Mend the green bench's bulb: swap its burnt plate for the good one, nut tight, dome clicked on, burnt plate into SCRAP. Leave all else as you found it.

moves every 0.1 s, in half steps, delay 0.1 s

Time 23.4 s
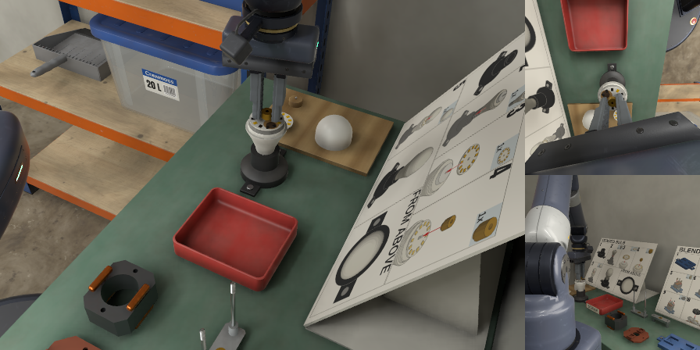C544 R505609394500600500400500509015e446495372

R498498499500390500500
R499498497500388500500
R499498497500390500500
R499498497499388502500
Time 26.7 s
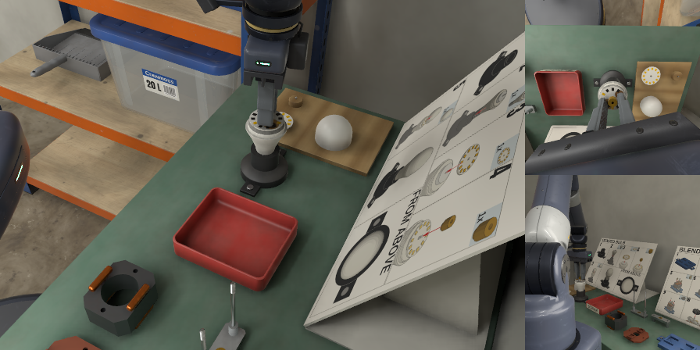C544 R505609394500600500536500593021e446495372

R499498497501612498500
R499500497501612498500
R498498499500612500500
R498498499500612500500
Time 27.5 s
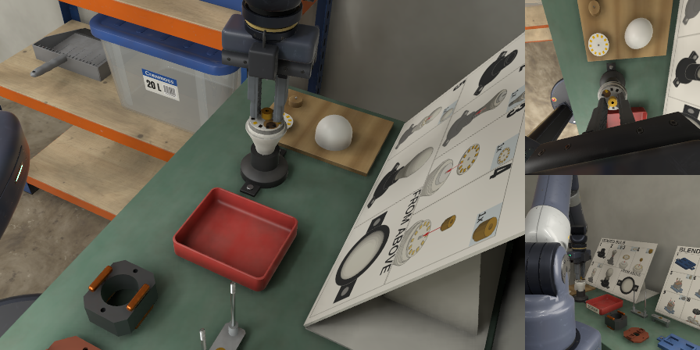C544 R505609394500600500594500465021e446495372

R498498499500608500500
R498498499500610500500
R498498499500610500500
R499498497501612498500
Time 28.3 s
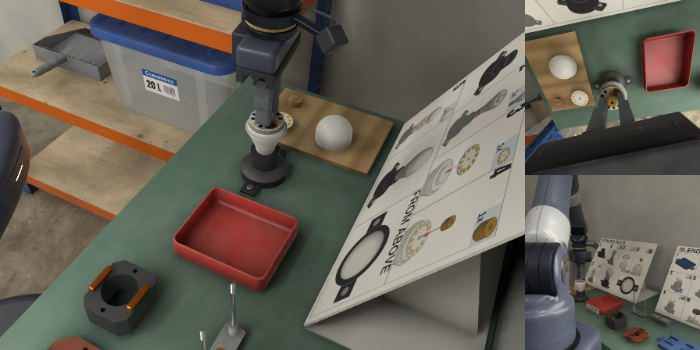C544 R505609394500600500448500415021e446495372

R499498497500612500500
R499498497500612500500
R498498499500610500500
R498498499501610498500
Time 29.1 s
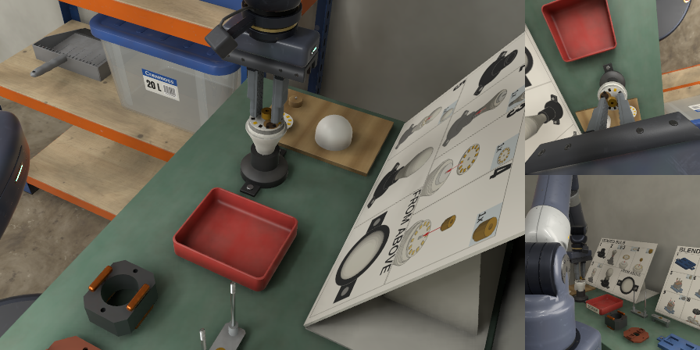C544 R505609394500600500413500550016e446495372

R499498497500460500500
R498498499500412500495
R498498499500390500500
R498498499500390500500
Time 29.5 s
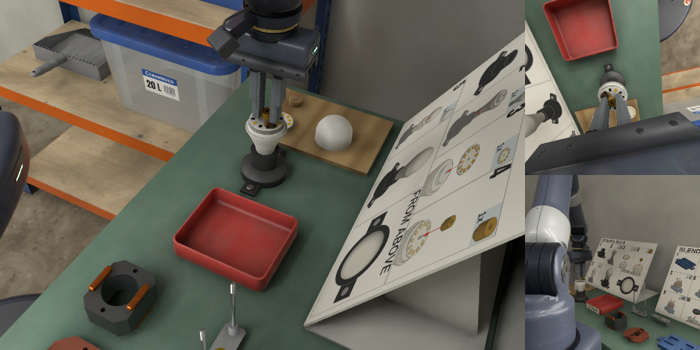C544 R505609394500600500404500530014e446495372

R498498499500388500500
R498498499500390500500
R498498499502388501500
R498498499501388503500
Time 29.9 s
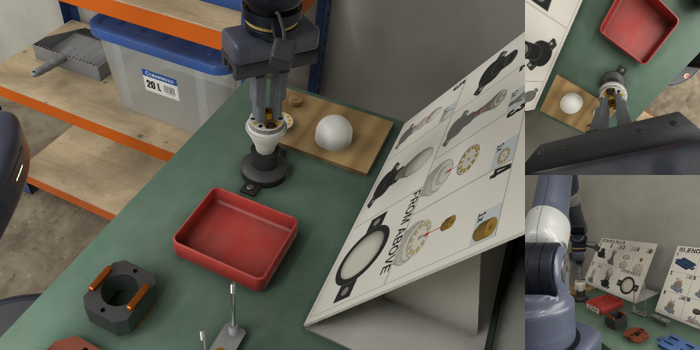C544 R505609394500600500414500449014e446495372

R498498499500388500500
R499498497500388500500
R499498497500388500500
R499498497500390500500
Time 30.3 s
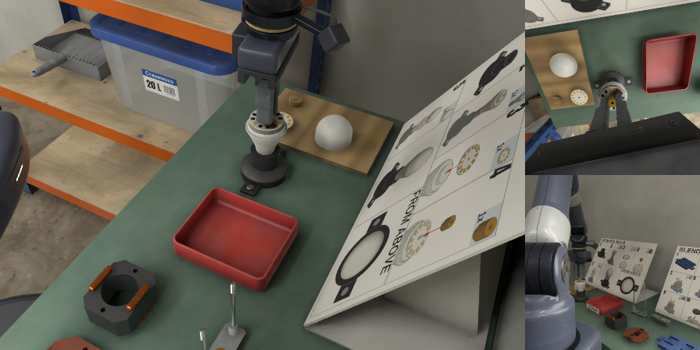C544 R505609394500600500480500402014e446495372

R498498499500390500500
R498498499500388500500
R499498497500386500500
R499498497500388500500
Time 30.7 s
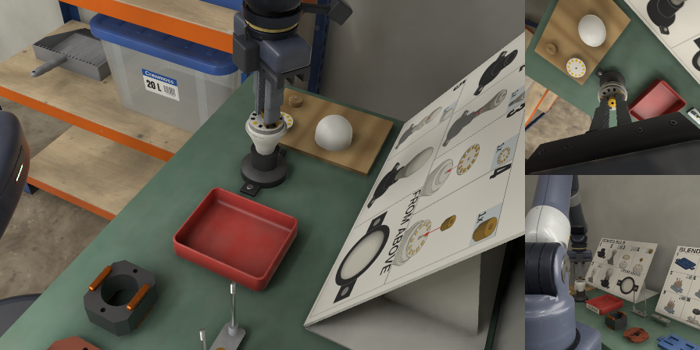C544 R505609394500600500559500419014e446495372

R499498497500388500500
R499498497500388500500
R499498497500388500500
R499498497500388500500
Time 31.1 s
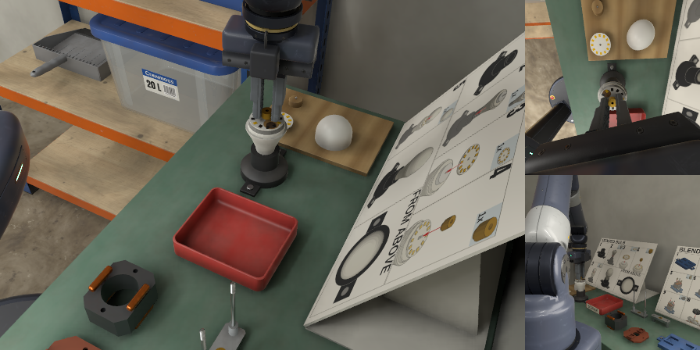C544 R505609394500600500599500489014e446495372

R499498497500388500500
R499498497500386500500
R499498497500390500500
R499498497500390500500
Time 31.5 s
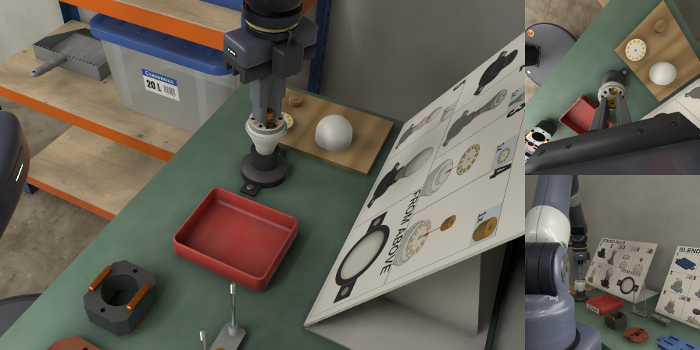C544 R505609394500600500574500568014e446495372

R499498497500388500500
R499498497500396500500
R499498497500434500500
R499498497500476500500
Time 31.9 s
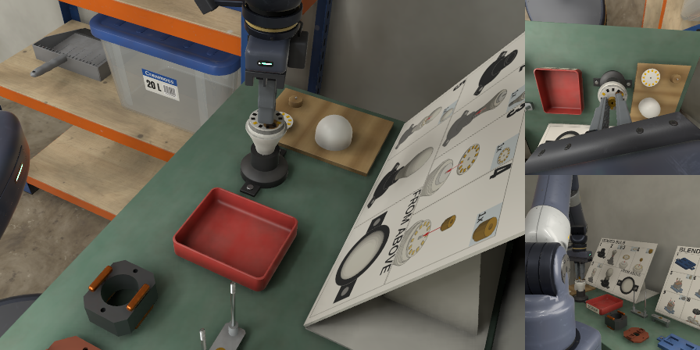C544 R505609394500600500503500600014e446495372

R499498497500496500500
hold
hold
R499498497500502500514
R499498497500512500507
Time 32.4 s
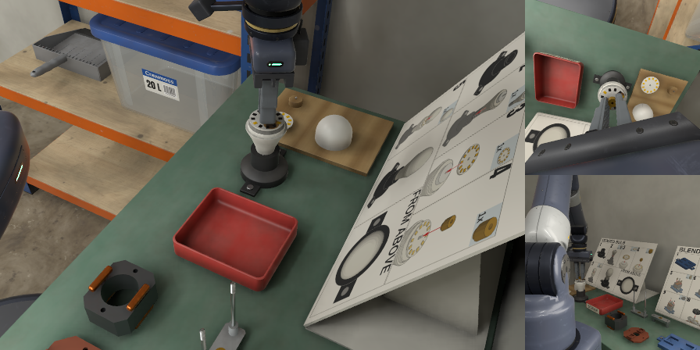C544 R505609394500600500492500600014e446495372

R499498497498550499500
R498498499498588499500
R498498499500606500500
R498500499500612500500
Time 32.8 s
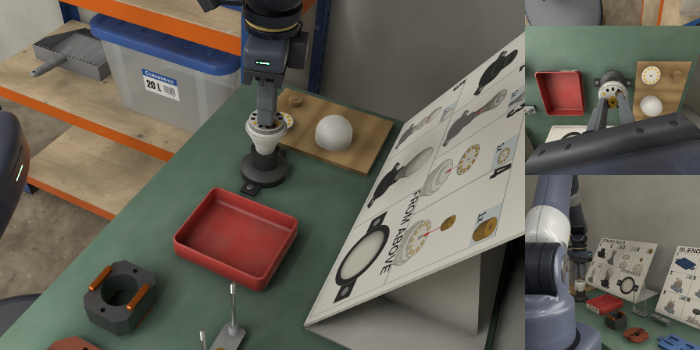C544 R505608394500600500526500596021e446494372

R498500499500612500500
R498498499501610498500
R499498497501610498500
R499498497500612500500
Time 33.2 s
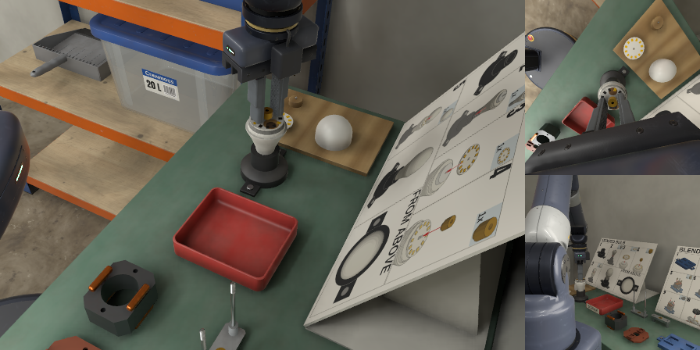C544 R505608394500600500593500536021e445494372

R498500499500610500500
R498498499500612500500
R498498499500610500500
R499498497500610500500
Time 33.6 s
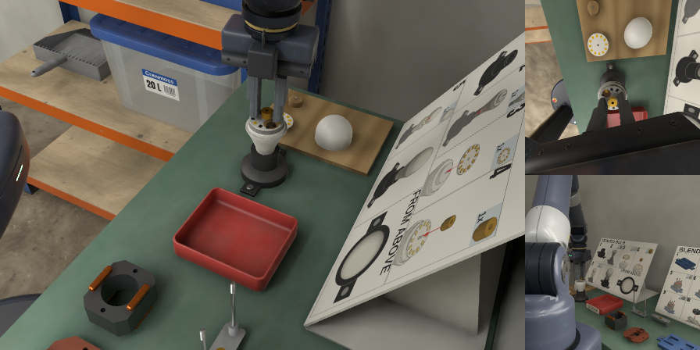C544 R505609394500600500593500464021e446494372

R499500497500612500500
R499500497500612500500
R498498499500612500500
R498498499500610500500
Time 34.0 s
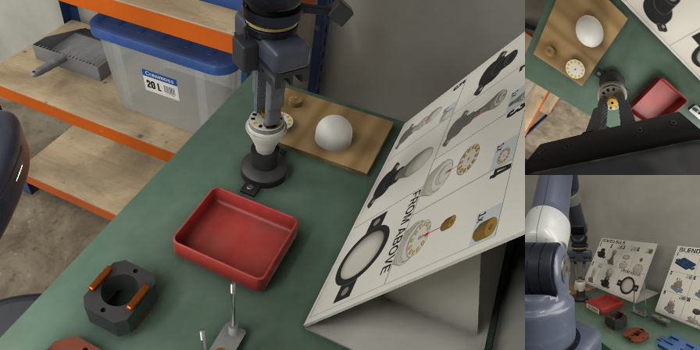C544 R505609394500600500537500407021e446495372

R498498499501610498500
R499498497501610498500
R499498497500612500500
R498500499500612500500
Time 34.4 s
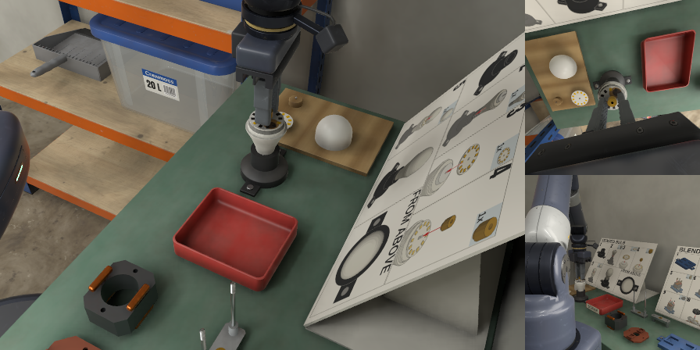C544 R505608394500600500448500415021e446494372

R498500499500610500500
R498498499500610500500
R499498497500612500500
R499498497501604498489
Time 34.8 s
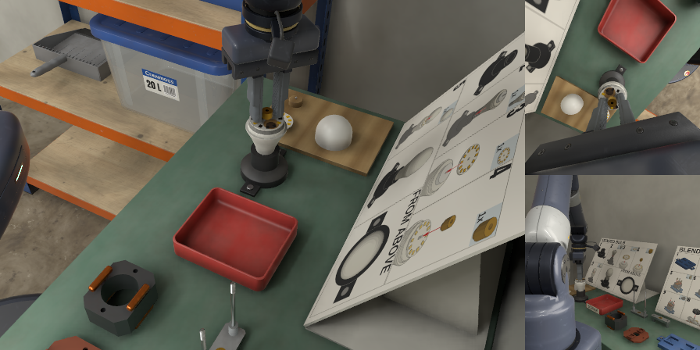C544 R505609394499600500404499471021e446495372

R499498497501566498500
R498498499500518500500
R498498499500460500500
R498498499500412500500
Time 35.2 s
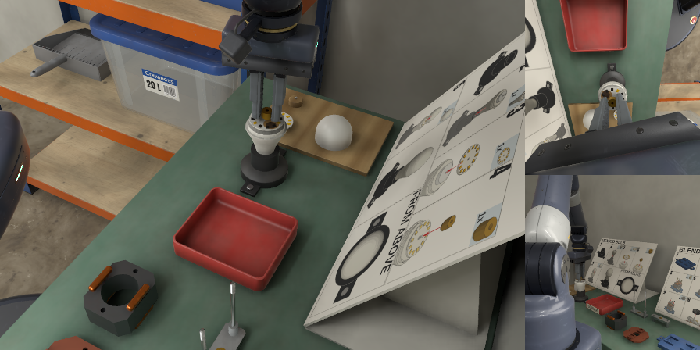C544 R505609394500600500402500520015e446494372

R498498499500392500495
R498498499500388500500
R498498499500388500500
R498498499500386500500
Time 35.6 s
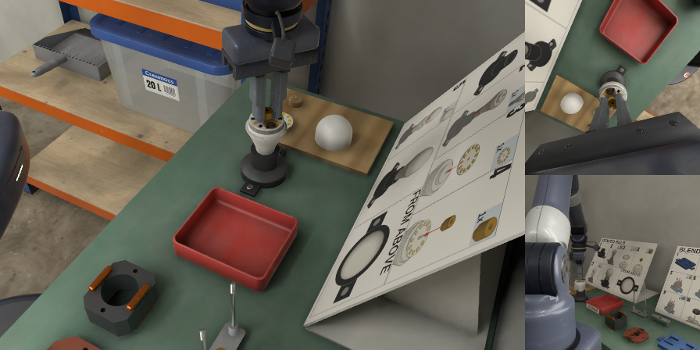C544 R505609394500600500413500450015e446494372

R498498499500390500500
R498498499499390502500
R498498499499388502500
R496498499500390500500
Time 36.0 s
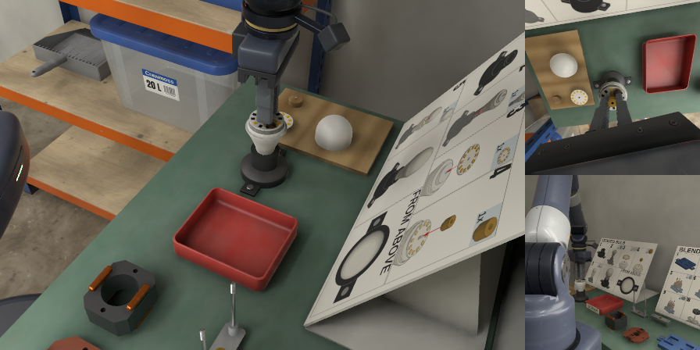C544 R506608394500600500480500402015e446495372

R497498497502390501500
R499498497499390502500
R499498497500388500500
R498498499500390500500
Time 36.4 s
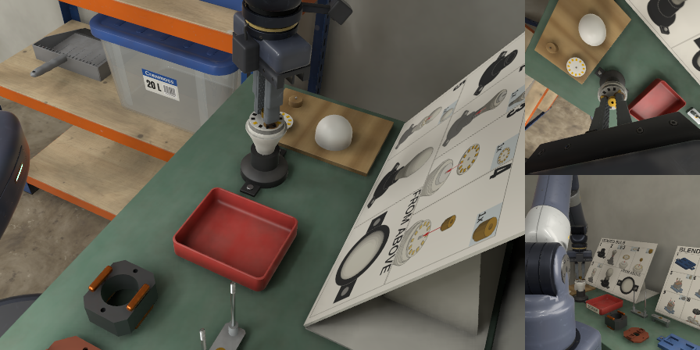C544 R505608394499600500567500426014e446494372

R498498499500388500500
R498498499500386500500
R498498499502388501500
R498498499502388501500
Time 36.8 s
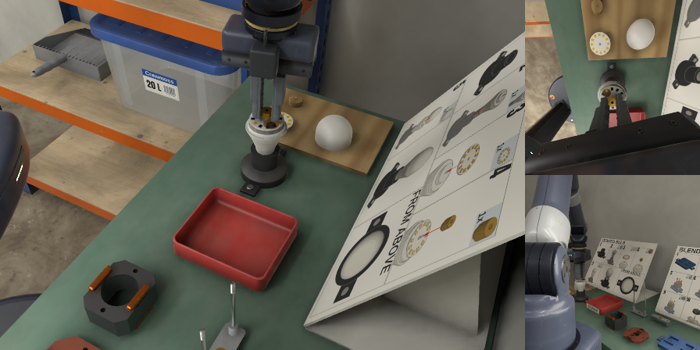C544 R505608394500600500599500489014e446494372

R498498499500390500500
R498498499500388500500
R498498499500390500500
R498498499500388500500
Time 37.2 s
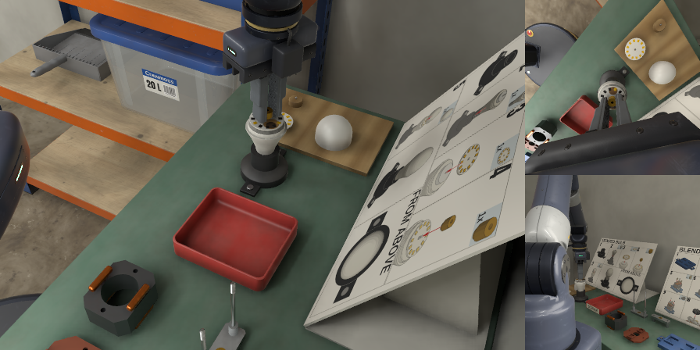C544 R505608394500600500567500574014e446494372

R499498497500386500500
R499498497500394500500
R498498499500436500500
R498498499500476500500
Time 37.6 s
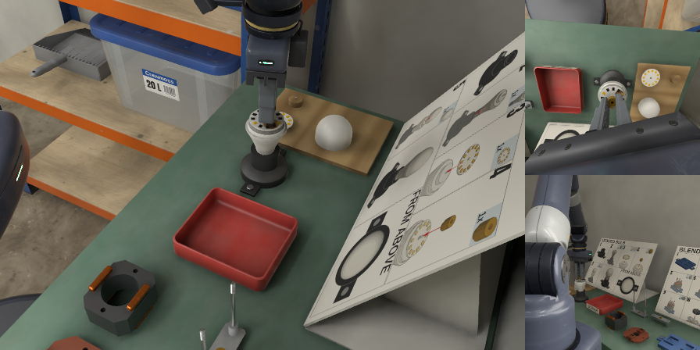C544 R505608394500600500501500600014e446494372

R499496497
R499494497500502500500
hold
hold
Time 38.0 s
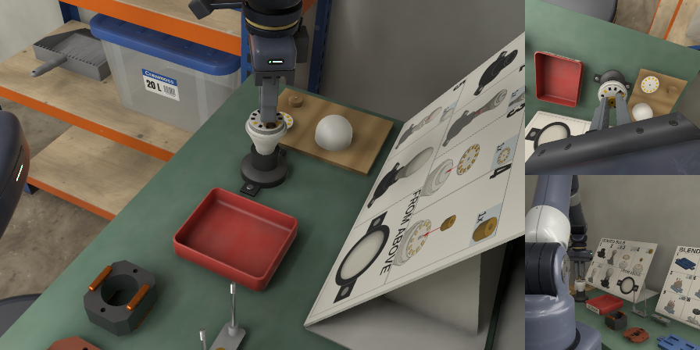C544 R505608394500600500491500600014e445494372

R498498499
hold
R498496499
R500484500
R503472503500504500500
R517474523500522500500
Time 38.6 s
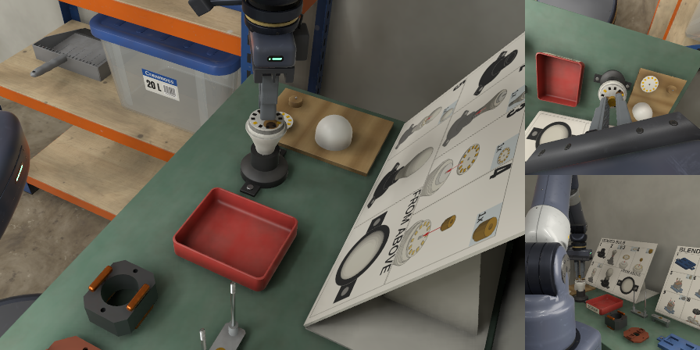C544 R506606394500600500492500600014e445494372

R534484547500546500500
R545494563500570500500
R550498572500588500500
R552502574501596498500
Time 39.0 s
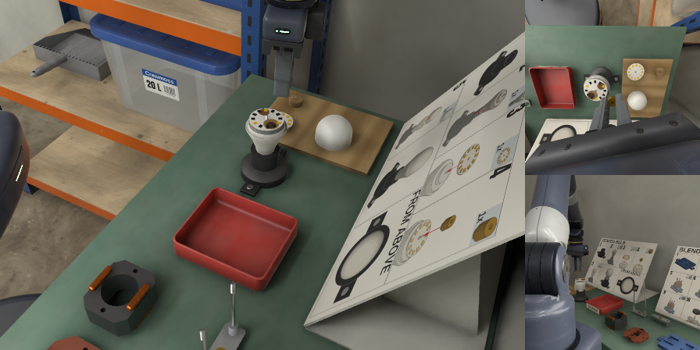C544 R513603405500600499532501595014e450499378

R552508572501598498500
R549522569501598498500
R546540561501596498500
R535558549501596498500
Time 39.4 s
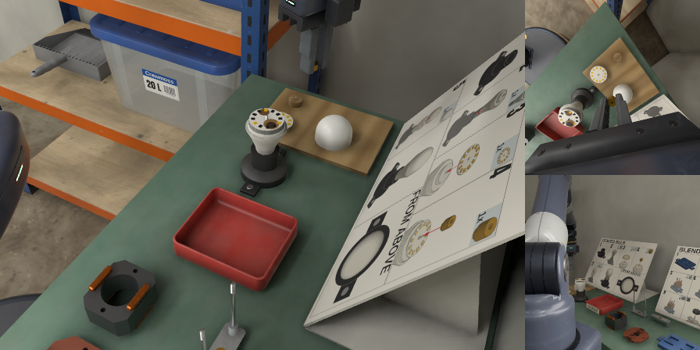C544 R523605419499600499582501557014e457509385

R525572537503592499500
R514574520503574499500
R505570508501552498500
R501548503501526498500
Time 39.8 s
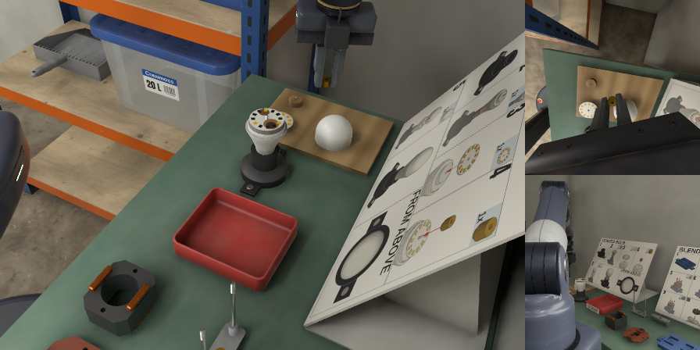C544 R530620428499600500600501495014e464523391

R498530499
R499512497
hold
hold
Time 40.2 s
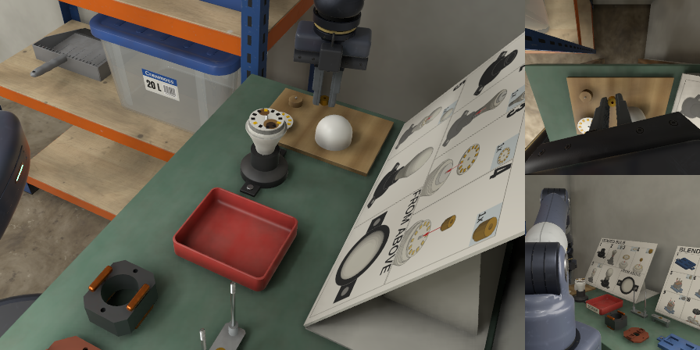C544 R530628428500600500599500483014e466527393

hold
R496510499
R496520499
R498520499
R498514499
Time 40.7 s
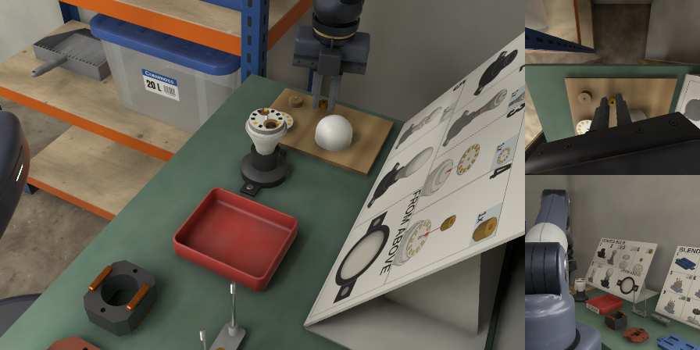C544 R530630428500600500599500483014e467528393

R498508499
hold
hold
R498498499
hold
